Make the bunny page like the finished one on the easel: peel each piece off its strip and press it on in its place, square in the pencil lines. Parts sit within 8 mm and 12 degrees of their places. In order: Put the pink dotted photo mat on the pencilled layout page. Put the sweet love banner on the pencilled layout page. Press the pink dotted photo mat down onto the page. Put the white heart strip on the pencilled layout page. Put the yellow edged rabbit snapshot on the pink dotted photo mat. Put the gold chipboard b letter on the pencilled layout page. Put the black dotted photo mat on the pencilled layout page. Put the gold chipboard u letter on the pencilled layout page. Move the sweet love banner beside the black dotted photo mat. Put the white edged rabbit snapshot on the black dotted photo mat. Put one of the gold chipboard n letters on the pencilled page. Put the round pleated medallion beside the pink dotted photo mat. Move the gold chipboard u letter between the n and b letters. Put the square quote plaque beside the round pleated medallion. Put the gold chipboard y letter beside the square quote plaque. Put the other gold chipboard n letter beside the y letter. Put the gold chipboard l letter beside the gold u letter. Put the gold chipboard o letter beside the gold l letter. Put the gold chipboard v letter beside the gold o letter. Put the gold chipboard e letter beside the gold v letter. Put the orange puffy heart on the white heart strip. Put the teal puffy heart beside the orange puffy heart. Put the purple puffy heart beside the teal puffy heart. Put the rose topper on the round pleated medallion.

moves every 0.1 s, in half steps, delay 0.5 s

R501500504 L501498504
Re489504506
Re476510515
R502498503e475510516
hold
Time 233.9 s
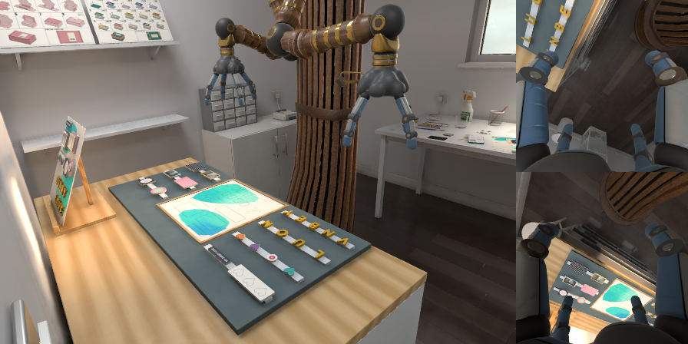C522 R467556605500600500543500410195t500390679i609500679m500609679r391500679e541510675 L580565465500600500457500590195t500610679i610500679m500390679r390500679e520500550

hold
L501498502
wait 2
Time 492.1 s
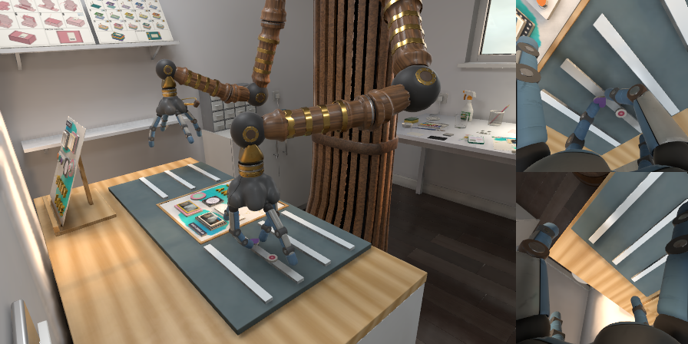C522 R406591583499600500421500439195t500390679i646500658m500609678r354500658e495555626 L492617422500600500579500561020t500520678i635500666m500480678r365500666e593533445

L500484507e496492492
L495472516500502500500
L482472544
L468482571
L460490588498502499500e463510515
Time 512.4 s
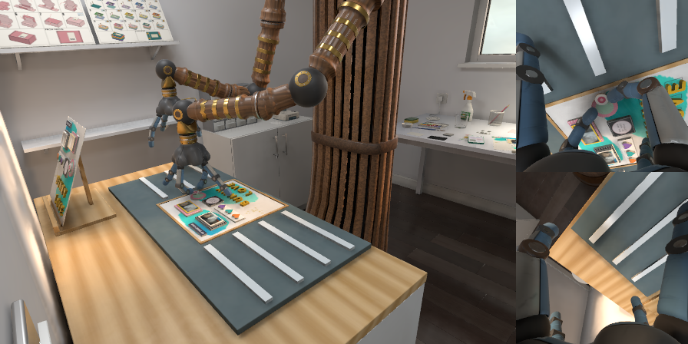C522 R406591583499600500421500439195t500390679i646500658m500609678r354500658e495555626 L436623511500600499546502589030t500525663i640500663m500475663r355500659e534533480

Lt500498499m500501500
Lt500494499m500507500
Lt500495500m500510500
Lt500495500m500505500
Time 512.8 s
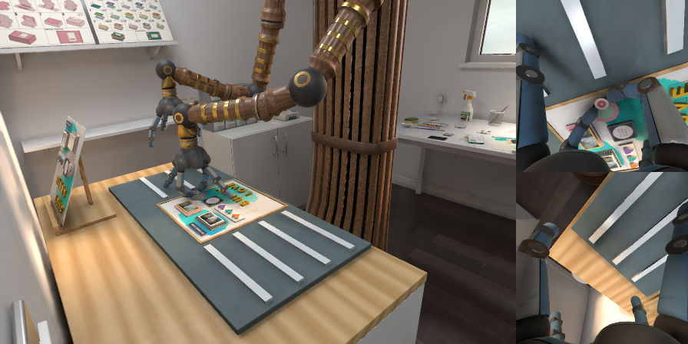C522 R406591583499600500421500439195t500390679i646500658m500609678r354500658e495555626 L436625511499600499546502589030t500525663i640500663m500475663r354500658e534533481

Lt500500499m500501499
Lt500499498i504500497m500502497r504500503
Li502500498r507500506
L503498500t500497499i500500499r507500506
L503494500i498500501m500503499r506500505
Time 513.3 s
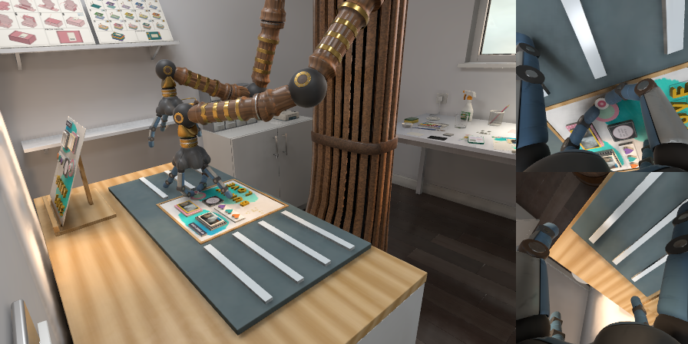C522 R406591583499600500421500439195t500390679i646500658m500609678r354500658e495555626 L436624511499600499546502589020t500520663i640500663m500480664r354500657e534533480

L503490500i494500504r505500504
L503488500
L503484500
L504480498i497500502r502500501
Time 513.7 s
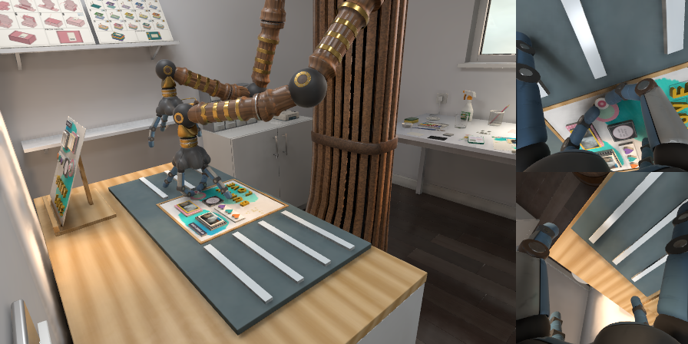C522 R406591583499600500421500439195t500390679i646500658m500609678r354500658e495555626 L436624511499600499546502589020t500521662i641500662m500481662r360500662e534533481

L503478500501500498500
L503478500
L503480500
L503480500
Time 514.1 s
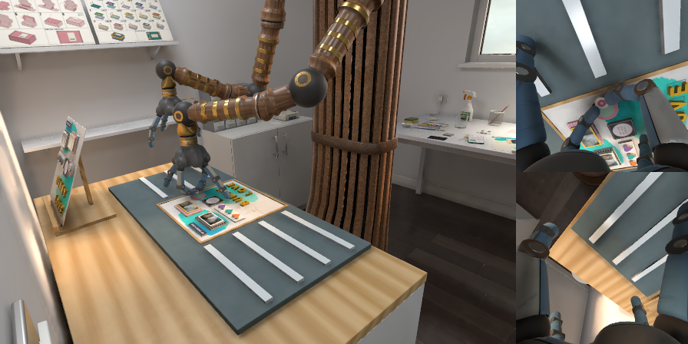C522 R406591583499600500421500439195t500390679i646500658m500609678r354500658e495555626 L436622511499600499546502589019t500520662i636500665m500481663r364500666e534533480

L503484500e493492492
hold
L503498500
hold
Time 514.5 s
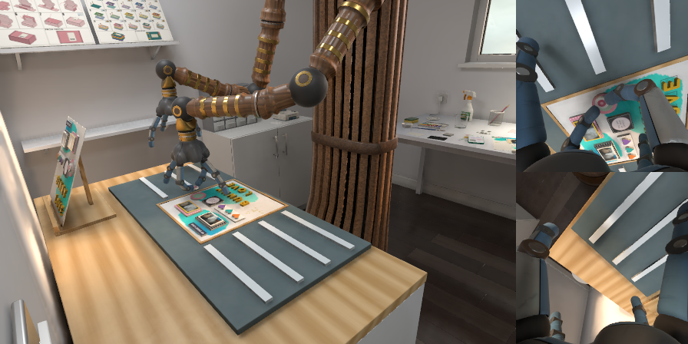C522 R406591583499600500421500439195t500390679i646500658m500609678r354500658e495555626 L436618511500600499546501589019t500520662i634500666m500481663r366500667e534533479

hold
L506496495502500501500
L509494489
L512496484
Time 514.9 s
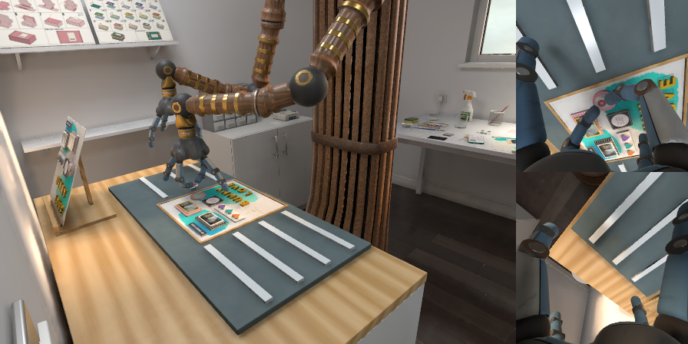C522 R406591583499600500421500439195t500390679i646500658m500609678r354500658e495555626 L436616511500600499546501589019t500520662i634500666m500481663r366500667e534532478

L513498483
L515500481
L513502483
L510502490
hold
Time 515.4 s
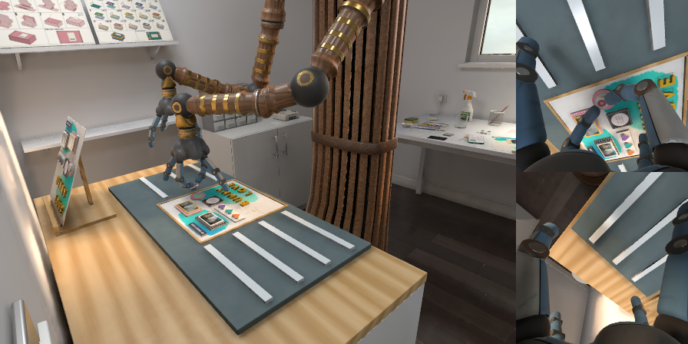C522 R406591583499600500421500439195t500390679i646500658m500609678r354500658e495555626 L437615509500600500546500589019t500520662i634500666m500481663r366500667e536533477

hold
L503516500
L503532500501498498500
L503532500
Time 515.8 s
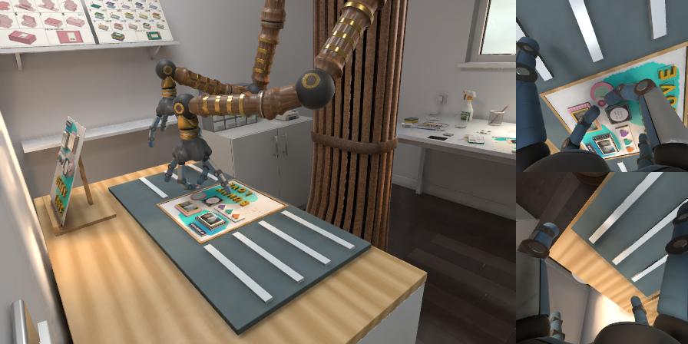C522 R406591583499600500421500439195t500390679i646500658m500609678r354500658e495555626 L439616506500600500546500589019t500520662i634500666m500481663r366500667e539534475

L503522500
L503514500
L503506500m500502499
L503502500t500499500m500501500
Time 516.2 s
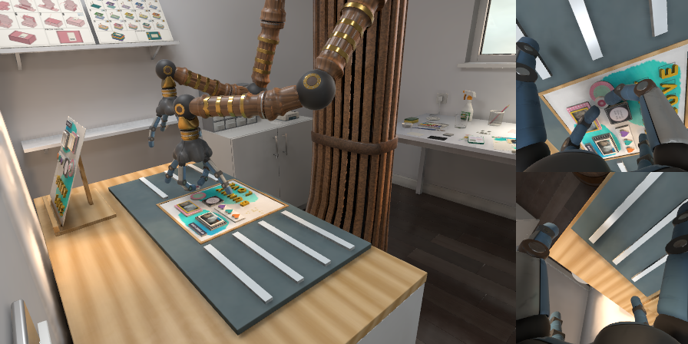C522 R406591583499600500421500439195t500390679i646500658m500609678r354500658e495555626 L439619506500600500546500589019t500520662i634500666m500481663r366500667e538534476

Lt500501500m500499500
Lt500502500m500498500
Lt500503500m500497500
Lt500503500i503500498m500496500r497500498
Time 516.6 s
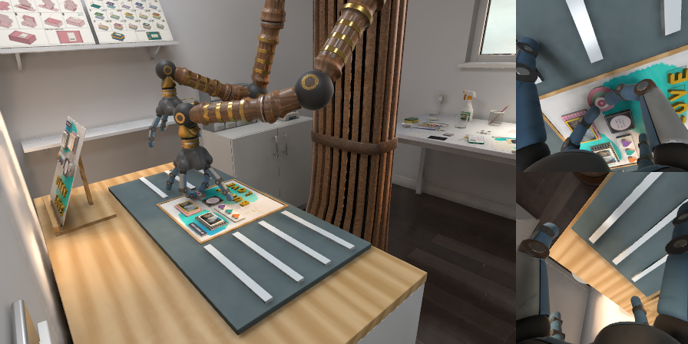C522 R406591583499600500421500439195t500390679i646500658m500609678r354500658e495555626 L439624506501600500545499589019t500520662i634500666m500481663r366500667e538535478

Li507500495r493500495
Li508500494r491500493
L504496501i508500494r492500494
L504486501498500503500r495500495e498496493
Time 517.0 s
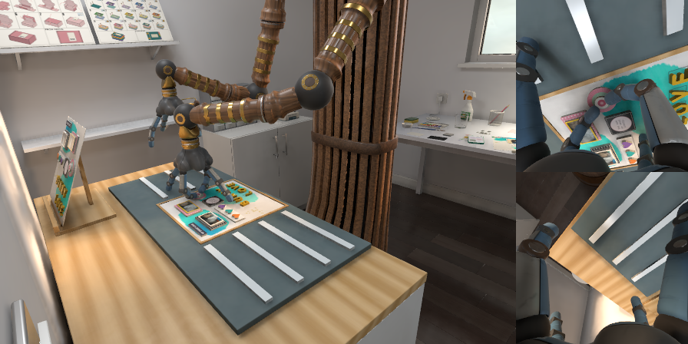C522 R406591583499600500421500439195t500390679i646500658m500609678r354500658e495555626 L439624506500600500545499589022t500521663i634500666m500479663r366500667e538535478

L502478497494500505500i504500497
L495482484488502506500r499500499
L489494471485500506500r497500497
L491504476489500504500r497500497
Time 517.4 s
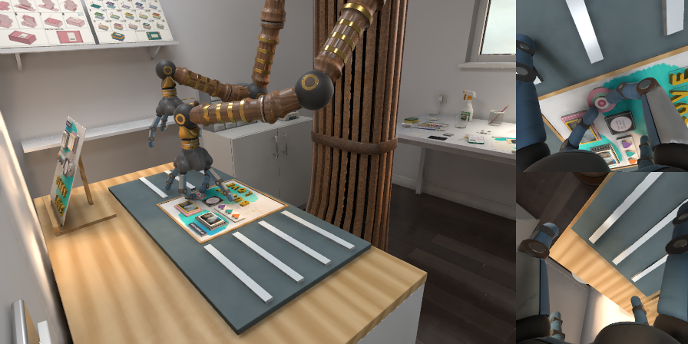C522 R406591583499600500421500439195t500390679i646500658m500609678r354500658e495555626 L439624506500600500545499589027t500523663i642500661m500476663r357500660e538535478

L498508486r495500496
L500510493
L501512498r495500496
Lr497500497
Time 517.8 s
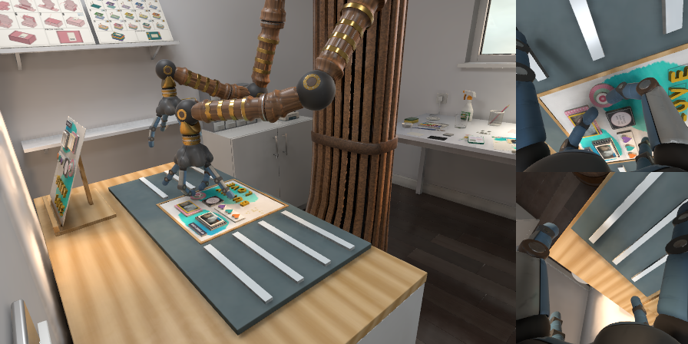C522 R406591583499600500421500439195t500390679i646500658m500609678r354500658e495555626 L438621504497600494546507589027t500523663i646500657m500476663r358500661e539534476

L504504501t500502502
hold
Lt500503503
L503500500
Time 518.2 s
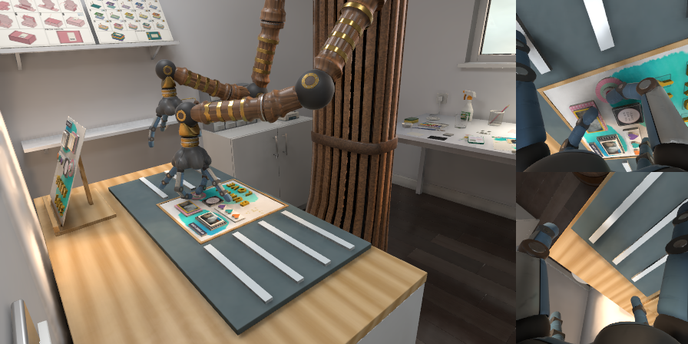C522 R406591583499600500421500439195t500390679i646500658m500609678r354500658e495555626 L437623500496599491546510588027t500523662i646500657m500476663r356500659e538534476

L503486500t500504504
L504466498500502500500t500507504m500497500
L507438498503512500500t500510501m500491500e501488473
L512416491504522498500t500511503m500486506e502480461
L521404483505528496500t500514511m500484512e506480456
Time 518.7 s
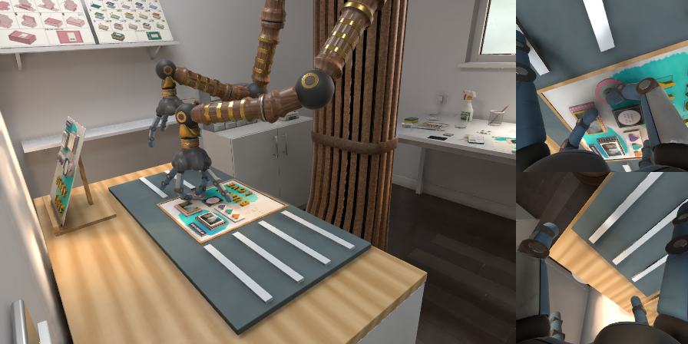C522 R406591583499600500421500439195t500390679i646500658m500609678r354500658e495555626 L437623501496600491546510588026t500522661i646500657m500476663r354500657e538534476

L532404474505528494500t500516514m500482515e512482454
L548418461505528494500t500517510m500482510e526488449
L561434451508530493500t500518504m500482504
L572458439508530493500t500519502m500482501
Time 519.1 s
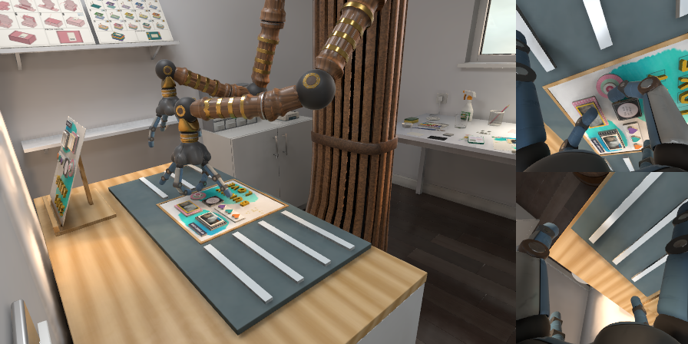C522 R406591583500600500421500439195t500390679i646500658m500609678r354500658e495555626 L437614500495600492551509586040t500531665i646500658m500471663r354500657e540533471

L580480432505526494500t500517499m500482500e566502457
L584494430504516495500t500517499m500482500e574506463
L585498429t500516499m500482500e579512472
L585500432t500517500m500481500e580514481
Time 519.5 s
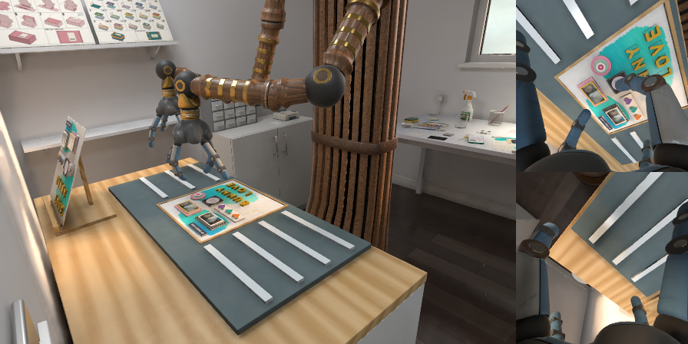C522 R406591583499600500421500439195t500390679i646500658m500609678r354500658e495555626 L445595494497600497568505573082t500551679i646500658m500449679r354500657e548531460

L585500432t500518500m500481500e579510482
L585500432t500515500m500482500e578506484
L585500432t500517500m500482500e578504487
L584500430500500497500t500514500m500483499e577500488
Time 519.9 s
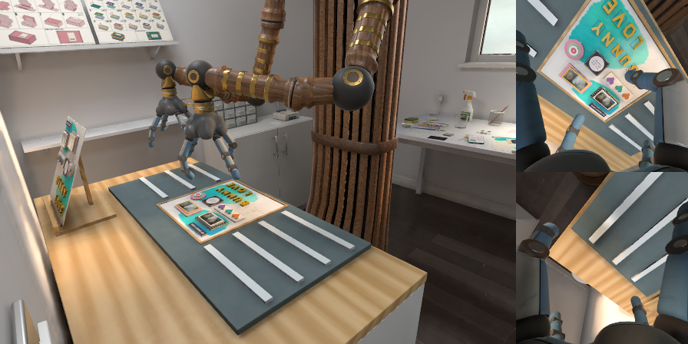C522 R406591583499600500421500439195t500390679i646500658m500609678r354500658e495555626 L464591478499600501579501561132t500577679i646500658m500425679r354500657e565533453

L584500430e575496487
L584500430t500506500m500495500e575492487
L584500430t500504499e576490490
L582500432t500502500e573488493
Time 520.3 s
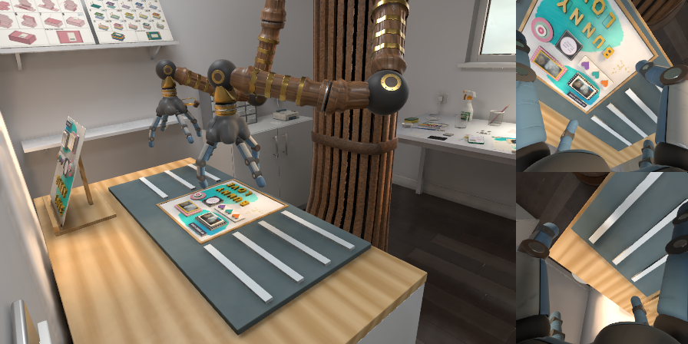C522 R406591583499600500421500439195t500390679i646500658m500609678r354500658e495555626 L479591465499600501579501561171t500595679i646500657m500404679r354500657e585536450

L584500433e570484494
L584498433e569482492
L581498434e566480495
L581500434e564478496
